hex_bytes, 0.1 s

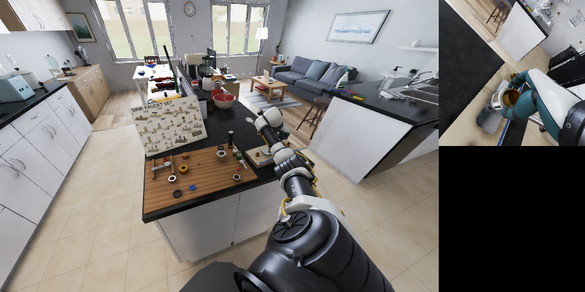R 338 520 696, 1 100 0, 85 0 53, 50, tips 14 11 124, 24 76 126, 6 76 125, -10 42 59, -21 41 54. Base. Head -42 38. Camera 624, 0 63 78, 100 0 0

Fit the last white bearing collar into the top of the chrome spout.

800800800800800800A157F47DA80080080D80080082380A800800800800800800800800800800800
